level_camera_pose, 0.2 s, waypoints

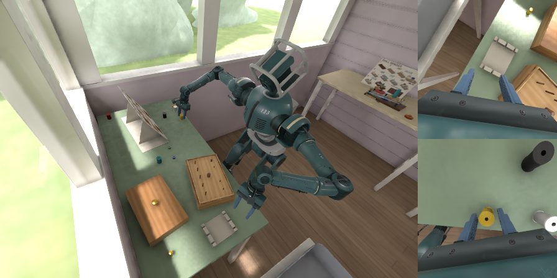R -144 919 1174, -13 98 -15, -73 1 68, 44. L 205 790 365, -26 92 -28, -75 -1 66, 56. Base. Camera 949, 5 70 71, 100 -8 0
R464730544487598485427501568044 L551698341474592472425499566056 B500500500

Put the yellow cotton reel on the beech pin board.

R464730544487598485427501568004
